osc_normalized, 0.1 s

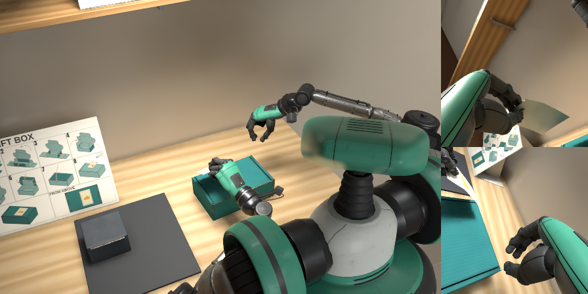R 595 -114 1049, 12 13 -98, 66 73 18, 11, tips 15 34 125, 23 59 125, 7 59 125, -10 41 66, -22 39 59. L 524 80 1045, 88 28 -38, -39 -5 -92, 0, tips 15 -41 124, 23 -52 125, 7 -52 125, -10 -43 56, -22 -42 51. Base. Camera -410 470 1912, 72 -32 -61, -43 -90 -4

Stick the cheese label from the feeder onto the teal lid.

[0.000, 0.000, 0.000, 0.000, 0.000, 0.000, 0.79, 0.000, 0.000, 0.000, 0.000, 0.000, 0.000, 0.000, 0.000, 0.000, 0.000, 0.000, 0.000, 0.000, 0.000, 0.000, 0.026, -0.145, -0.021, 0.000, 0.000, 0.000, 1.00, 0.000, 0.000, 0.000, 0.000, 0.000, 0.000, 0.000, 0.000, 0.000, 0.000, 0.000, 0.000, 0.000, 0.000, 0.000, 0.000, 0.000, 0.000]
